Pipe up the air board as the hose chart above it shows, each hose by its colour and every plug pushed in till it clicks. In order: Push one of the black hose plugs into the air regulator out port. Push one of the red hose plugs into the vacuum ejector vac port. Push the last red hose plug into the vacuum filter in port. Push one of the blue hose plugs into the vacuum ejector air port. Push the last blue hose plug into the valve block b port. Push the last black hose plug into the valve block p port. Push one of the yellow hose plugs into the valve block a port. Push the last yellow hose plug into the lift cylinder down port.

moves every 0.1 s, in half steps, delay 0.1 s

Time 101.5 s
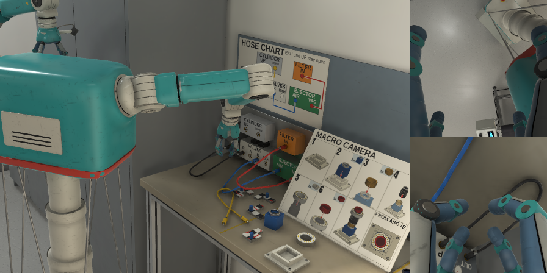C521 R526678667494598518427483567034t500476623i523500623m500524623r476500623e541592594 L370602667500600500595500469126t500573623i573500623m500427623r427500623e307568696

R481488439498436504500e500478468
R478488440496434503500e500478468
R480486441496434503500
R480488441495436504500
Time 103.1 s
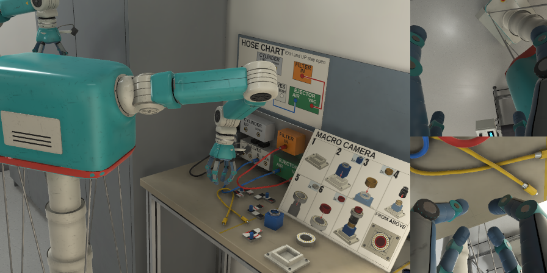C521 R520684616493598480461479410034t500476623i523500623m500524623r476500623e540587573 L370602667500600500595500469126t500573623i573500623m500427623r427500623e307567696

R508524445499436497500
R506524444499436497500
R506524444500438496500
R507522449500444496500
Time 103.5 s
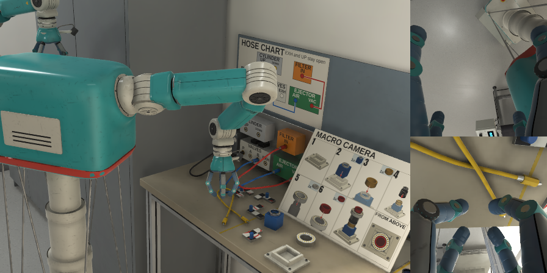C521 R522690604505598479507478403034t500476623i523500623m500524623r476500623e540587569 L370602667500600500595500469126t500573623i573500623m500427623r427500623e307567696

R505518457499454497500
R502510476500472500500
hold
hold
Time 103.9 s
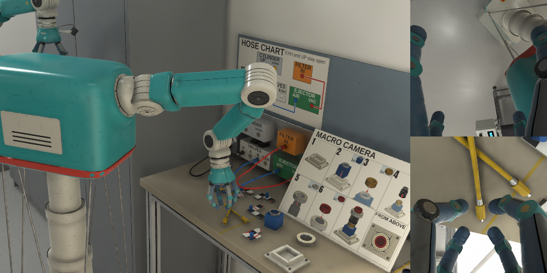C521 R523695596514597481538477410034t500476623i523500623m500524623r476500623e539587566 L370602667500600500595500469126t500573623i573500623m500427623r427500623e307567696

hold
R503510490502502505500
R505522482505502512500
R505526482505500512500
